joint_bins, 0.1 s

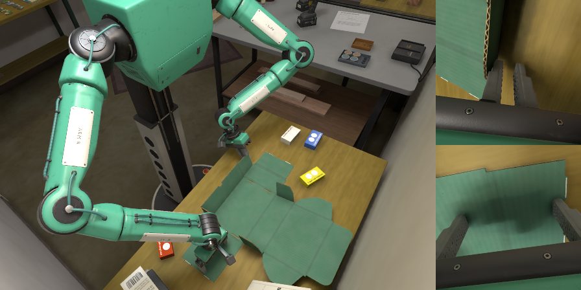R joints 55 52 -102 91 62 -53 51, 481 -335 875, 1 0 -100, 1 -100 0, 108. L joints 54 20 -126 111 9 -81 33, 341 66 889, 49 0 -87, -87 -1 -49, 14. Torso joints 908. Base. Camera 758 -548 1843, -45 48 -76, 79 61 -8

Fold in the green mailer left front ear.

128 128 128 128 128 128 128 251 131 128 131 125 133 131 124 52 128 128 128 128
